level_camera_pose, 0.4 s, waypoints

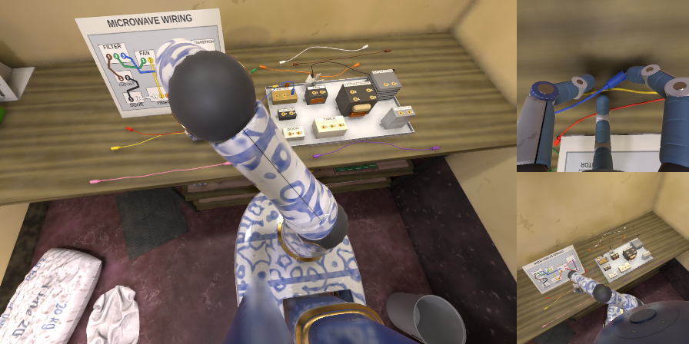R -177 587 420, 4 100 1, -88 2 48, 36, tips 0 -19 146, 34 19 145, -17 10 146. Base. Head -7 66. Camera 1455, 0 91 41, 100 0 0
R456647355504600501412502548036t500500500i500500500m500500500 B500500500 E500500

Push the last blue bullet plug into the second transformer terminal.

R456648355504600501412503548026t500508501i496500503m507496501
